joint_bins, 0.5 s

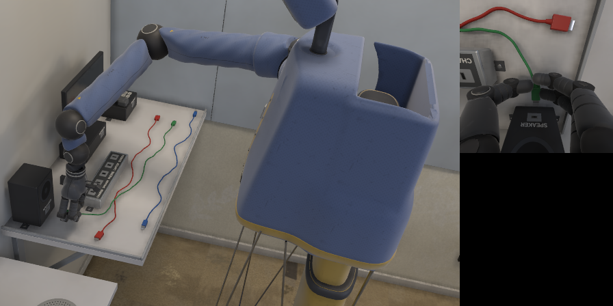R joints 79 18 -106 94 -70 -15 72, 717 21 39, 7 0 -100, -6 100 -1, 4, tips 0 -17 159, 15 2 159, -15 16 161. Torso joints 895. Base. Camera 25 1228 1289, 14 -81 -57, -96 -25 13

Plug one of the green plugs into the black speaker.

127 124 128 114 131 132 121 0 128 125 131 128 130 130 128 130 130 128 128 128 128
